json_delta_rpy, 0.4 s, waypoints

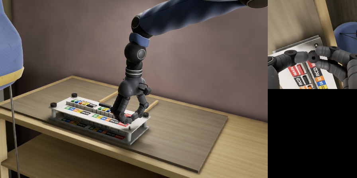R 459 -406 96, 0 0 -100, -88 48 0, 12, tips 0 -19 158, 15 15 159, -15 17 160. Base. Camera -533 -772 598, 89 32 -33, 37 -93 8

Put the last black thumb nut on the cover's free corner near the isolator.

{"arm": {"position": {"x": -6.2, "y": 3.9, "z": -7.4}, "rotation": {"roll": 0.3, "pitch": 0.4, "yaw": 2.0}, "grip": 0.00, "thumb": {"thumb_x": 0.0, "thumb_y": 9.4, "thumb_z": -4.9}, "index": {"index_x": 0.0, "index_y": -7.8, "index_z": -3.8}, "middle": {"middle_x": 0.0, "middle_y": -10.0, "middle_z": -5.0}}, "base": {"forward": 0.0, "left": -0.1, "turn_left": 0.0}}
